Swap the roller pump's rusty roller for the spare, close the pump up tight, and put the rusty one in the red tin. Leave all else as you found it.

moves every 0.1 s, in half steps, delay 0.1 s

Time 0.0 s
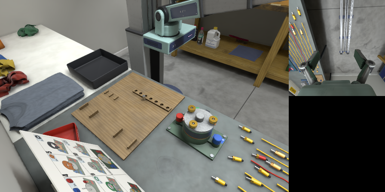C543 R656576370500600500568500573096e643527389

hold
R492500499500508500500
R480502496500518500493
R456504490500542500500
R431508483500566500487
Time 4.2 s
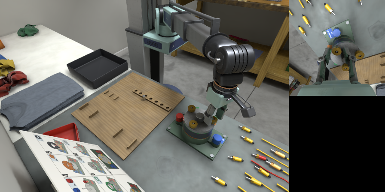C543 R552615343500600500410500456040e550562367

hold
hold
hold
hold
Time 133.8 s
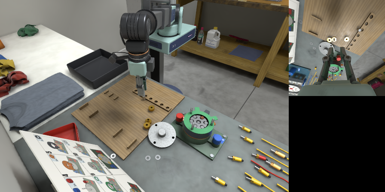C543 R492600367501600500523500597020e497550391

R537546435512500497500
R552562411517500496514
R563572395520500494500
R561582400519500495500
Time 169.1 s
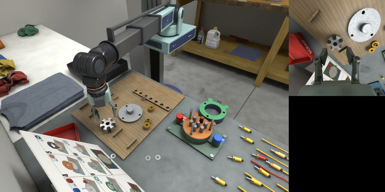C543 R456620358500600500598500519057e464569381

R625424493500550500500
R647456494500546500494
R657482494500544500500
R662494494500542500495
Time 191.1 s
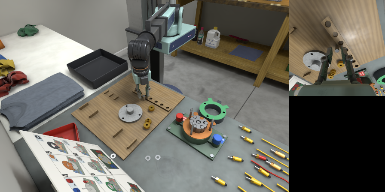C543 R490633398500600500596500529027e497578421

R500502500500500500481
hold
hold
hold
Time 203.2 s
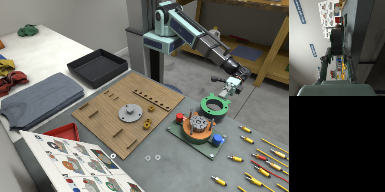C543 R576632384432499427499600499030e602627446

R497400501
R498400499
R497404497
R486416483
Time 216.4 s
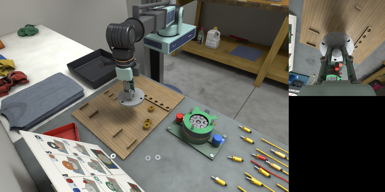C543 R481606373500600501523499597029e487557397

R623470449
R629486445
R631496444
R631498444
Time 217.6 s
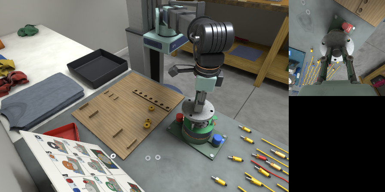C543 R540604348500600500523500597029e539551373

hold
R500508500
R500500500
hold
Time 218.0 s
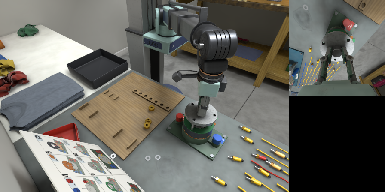C543 R542607347500600500523500597029e541555372

hold
R499502502
R501508503
R501514503
R502516501
R500516500
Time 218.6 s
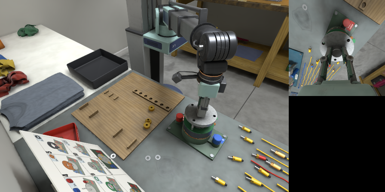C543 R542609347500600500523500597029e541556372

R500516500
R500516500
R500518500
R500518500
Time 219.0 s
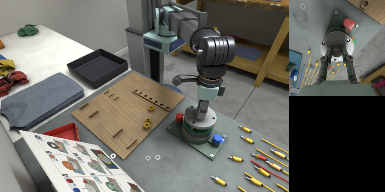C543 R542612347500600500523500597029e541560372

R499520502
R499520502
R500520500
R500514500
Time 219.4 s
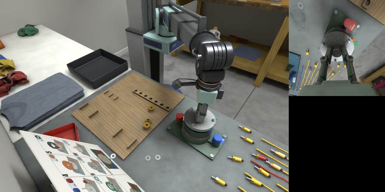C543 R542615347500600500523500597029e541562372

hold
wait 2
R500500500500500500513
hold
hold
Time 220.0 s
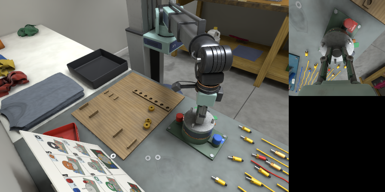C543 R542617347500600500523500597029e541564372

hold
hold
hold
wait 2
R500488500
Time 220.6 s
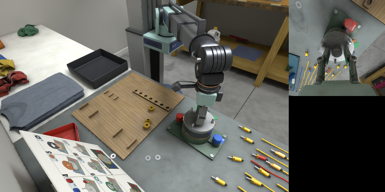C543 R542617347500600500523500597042e541564372

R500474500
R500456500
R494448498497496501497
R478452486491478507500
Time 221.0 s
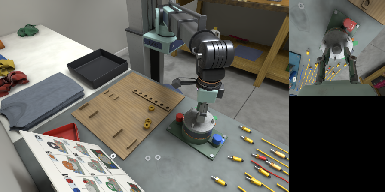C543 R542613347500600500523500597042e541561372

R455464474481456514495
R434482461473436521500
R420494452471426527500
R416500448470422533500
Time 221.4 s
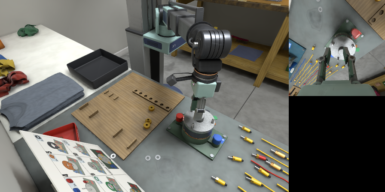C543 R533607342493599486491513599037e537556374

R414504447471420537495
R416504448472420544500
R415506450475422548500
R416510448477426553500
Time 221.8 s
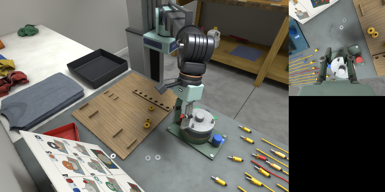C543 R518608333482592464445520581032e530560378

R418520449481428555496
R424540454483438554500
R436566461486448546500
R459586474490466533500
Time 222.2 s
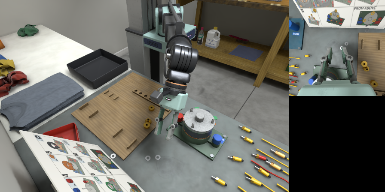C543 R506612326473582449417508556028e524567379

R478596486
R491596496
R498594499499498502500
R499580502
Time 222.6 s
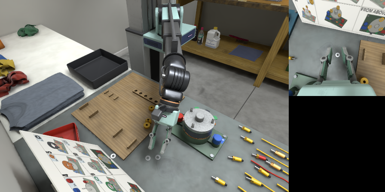C543 R502627323471577443411500546028e521583380

R500562500
R500536500
hold
hold
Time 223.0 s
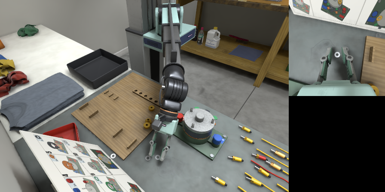C543 R502637323471577443411500545028e521593381

hold
R501506503
R500512504
R500516504
R501516503
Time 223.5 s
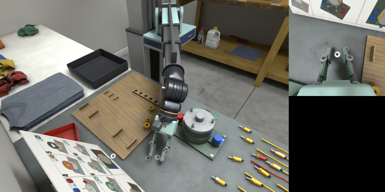C543 R502638324471577443411500545028e521594381

R500514500
R500512500
R500508500
hold
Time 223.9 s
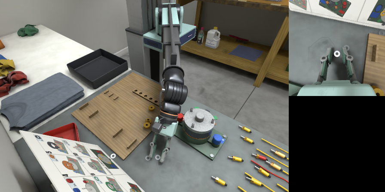C543 R502641324471577443411500545028e521596381

hold
R500504500500500500490
R500504500500500500490
R500504500500500500490
hold
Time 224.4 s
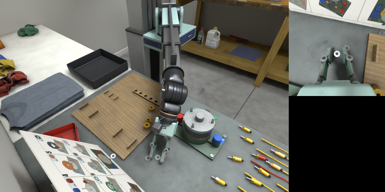C543 R502641324471576442411500545019e521597381

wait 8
R500500500
R500496500
R500490500
R500482500
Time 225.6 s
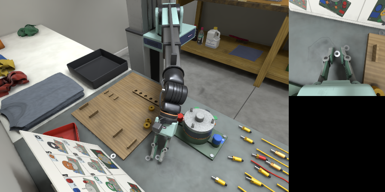C543 R502640324471576442411500545019e521596381

R500470500
R500464500
R500472500
R500484500
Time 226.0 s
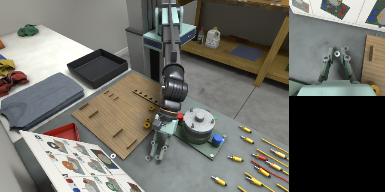C543 R502636324471576442411500545018e521593381

hold
hold
R500508500492496503504
R501516503484492506509
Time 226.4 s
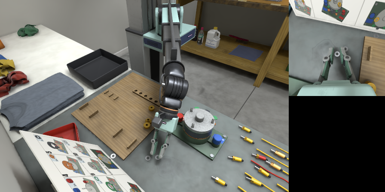C543 R502634324471576442411500545018e521591381

R501526503476486511500
R501528503473486512500
R501524503480490511500
R501520503489494506500
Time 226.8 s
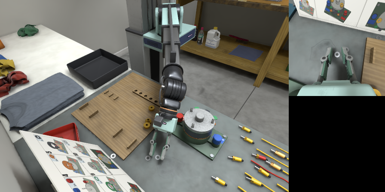C543 R503638324471568433408500540027e521598387

R502514501
R500512500
R500508500
R500504500
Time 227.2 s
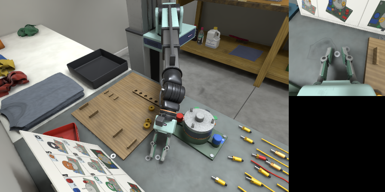C543 R503641324471564429407500537027e522603390

hold
R500504500500500500492
hold
hold
hold
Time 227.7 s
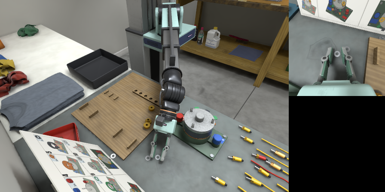C543 R503641324471563428407500537020e522603390

hold
R500504500503500499500
hold
hold
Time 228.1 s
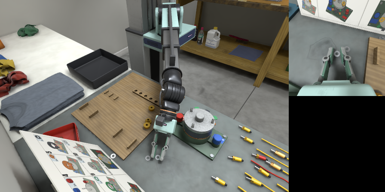C543 R503641324471563428407500537020e522603390

hold
R500504500500500500497
hold
hold
hold
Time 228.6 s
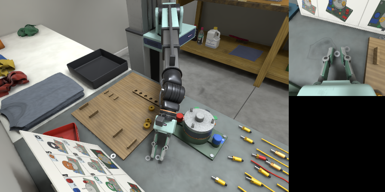C543 R503641324471563428407500537019e522603390

hold
R498504499503500499496
R498504499503500499509
hold
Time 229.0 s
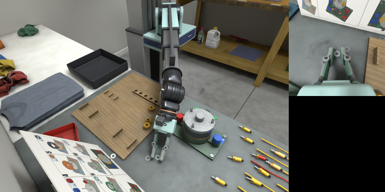C543 R503641324471564428407500537018e522603390

R500504500500500500490
R500504500500500500509
hold
R500504500502502501490
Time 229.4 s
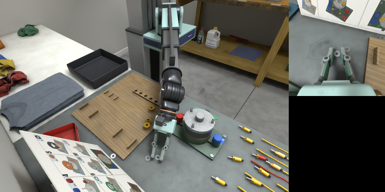C543 R503641324471563428407500537018e521603390

hold
R500504500502500501509
R498504499501500498490
hold
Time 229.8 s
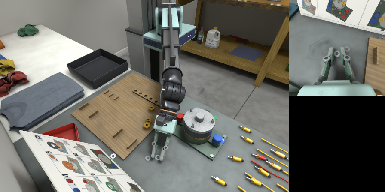C543 R503641324471563428407500537018e522603390

hold
hold
R501504498502500501511
R501502498
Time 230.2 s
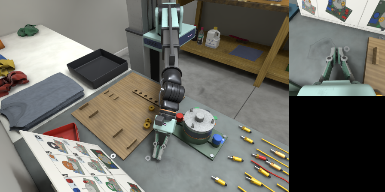C543 R503640325471564428407500537005e521603390

hold
hold
R500500500500500500500
hold
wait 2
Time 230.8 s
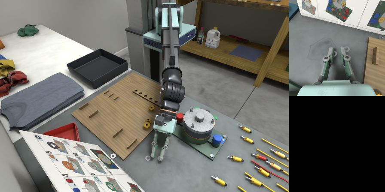C543 R503640325471564428407500537018e521602390

hold
R501496498497498501500
R503492499495494502505
R507492499488486503500
R510494498481478505500
R512496498478474506500
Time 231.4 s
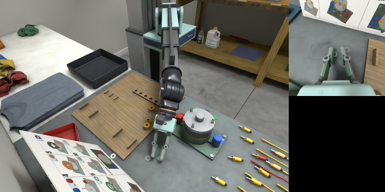C543 R503639324473561426406500535018e521603391

R510496498477476507500
hold
hold
R500500500497498501500
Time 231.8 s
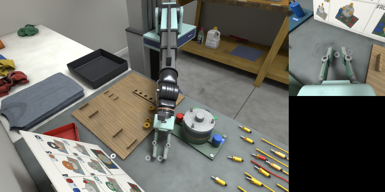C543 R505639324481551416402500522023e518607396

hold
hold
hold
R500506500
R502510501
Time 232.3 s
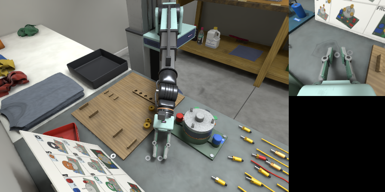C543 R505639324482550415402500521023e518608397

R502512501
R500512500
R500510500
R500508500
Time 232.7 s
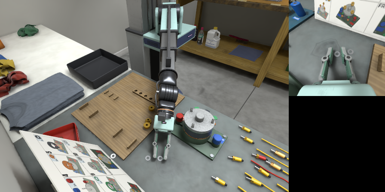C543 R505640324482550415402500521023e518609397

R500506500
hold
hold
R500504500500498500494
hold
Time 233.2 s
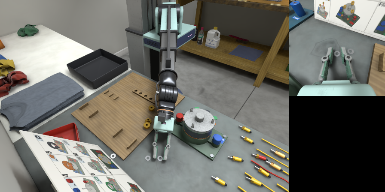C543 R505641324482550415402500521023e518610397

hold
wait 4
R500500500
R500498500
R500496500
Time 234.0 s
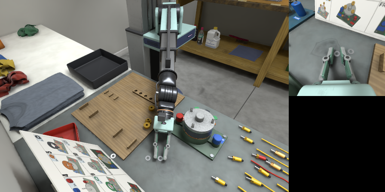C543 R505641324482549415402500520019e518610397

R500494500
R500494500
hold
hold
